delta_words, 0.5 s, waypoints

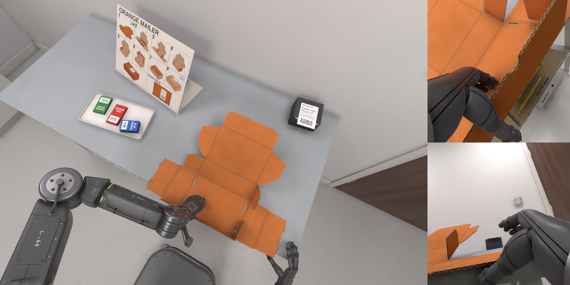R 251 831 -65, -32 15 94, 61 -72 32, 81, tips 13 -10 103, 18 88 105, 3 90 105, -11 90 102, -24 88 85. L -56 827 59, -13 98 -12, -71 -18 -68, 81, tips 13 7 103, 18 -89 104, 3 -90 106, -11 -90 102, -24 -88 86. Base. Camera 851, 2 92 39, 100 -2 0

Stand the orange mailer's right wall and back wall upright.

R right 4 up 41 away 12 tipnear 7 ccw 6 tipleft 12t500500500i500501500m500500500l500500500 L left 1 down 7 tipnear 1 tipleft 1t499499500i500500500m502496500l500500500 B500500500
